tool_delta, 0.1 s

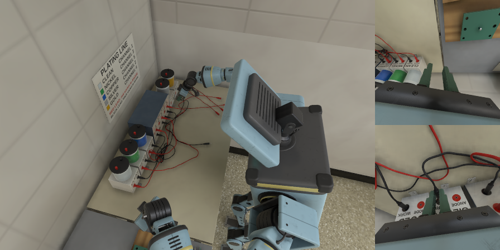R -51 1057 1123, -41 91 10, -25 -1 -97, 10. L -160 888 286, -35 90 25, -58 0 -82, 26. Base. Camera 1109, 1 77 64, 100 -1 0

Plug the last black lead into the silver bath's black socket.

R490500505500500500490 L500500500 B500500500
